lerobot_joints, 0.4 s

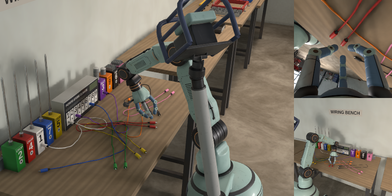R joints 17 6 107 -9 79 50, 299 -143 50, -46 -9 -88, 42 -90 -12, 29, tips 0 -23 147, 19 12 146, -20 11 146. Torso joints 80. Base. Camera -301 1491 1005, 32 -84 -45, -93 -37 3
{"j1.pos": 17.1, "j2.pos": 6.1, "j3.pos": 107.4, "j4.pos": -9.4, "j5.pos": 79.0, "j6.pos": 49.8, "grip.pos": 21, "thumb_x.pos": 0.0, "thumb_y.pos": -22.9, "thumb_z.pos": 146.5, "index_x.pos": 19.4, "index_y.pos": 11.6, "index_z.pos": 146.5, "middle_x.pos": -19.7, "middle_y.pos": 10.9, "middle_z.pos": 146.4, "t1.pos": 80.4, "forward.pos": 0.0, "left.pos": 0.0, "turn_left.pos": 0.0}

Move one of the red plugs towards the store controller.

{"j1.pos": 16.7, "j2.pos": 7.6, "j3.pos": 109.5, "j4.pos": -10.1, "j5.pos": 75.2, "j6.pos": 49.6, "grip.pos": 21, "thumb_x.pos": 0.0, "thumb_y.pos": -22.2, "thumb_z.pos": 146.2, "index_x.pos": 19.6, "index_y.pos": 11.7, "index_z.pos": 146.6, "middle_x.pos": -19.2, "middle_y.pos": 10.8, "middle_z.pos": 146.0, "t1.pos": 80.4, "forward.pos": 0.0, "left.pos": 0.0, "turn_left.pos": 0.0}
